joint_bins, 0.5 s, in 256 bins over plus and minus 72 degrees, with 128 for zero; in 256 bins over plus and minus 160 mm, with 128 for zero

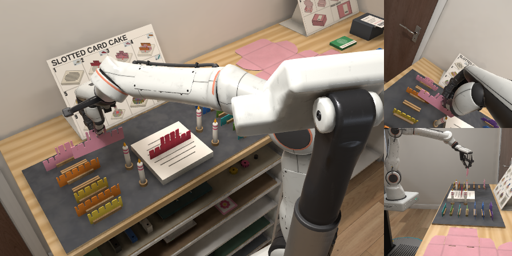R joints -30 2 101 -38 45 28, 620 271 223, 12 3 -99, 99 9 12, 0, tips 21 58 176, 33 76 177, 7 75 177, -14 58 81, -31 58 74. Torso joints 440. Base. Camera -227 401 914, 67 -34 -66, -49 -87 -4

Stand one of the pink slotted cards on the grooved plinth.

153 111 147 157 116 94 0 127 127 128 128 128 128 128 128 128 128 129 127 128 129 127 128 128 128 128
